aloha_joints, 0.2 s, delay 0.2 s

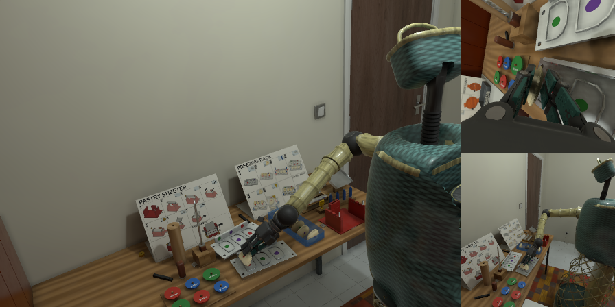R joints 81 11 67 108 22 35 147, 588 325 76, 30 72 -63, -5 -65 -76, 22. Torso joints 741. Base. Camera -507 886 1046, 83 -41 -39, -48 -87 -11
[1.417, 0.184, 1.165, 1.886, 0.388, 0.619, 2.567, 0.20, 0.741, 0.000, 0.000, 0.000]

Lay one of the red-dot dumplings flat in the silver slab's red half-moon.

[1.383, 0.184, 1.162, 1.862, 0.360, 0.609, 2.561, 0.19, 0.741, 0.000, 0.000, 0.000]
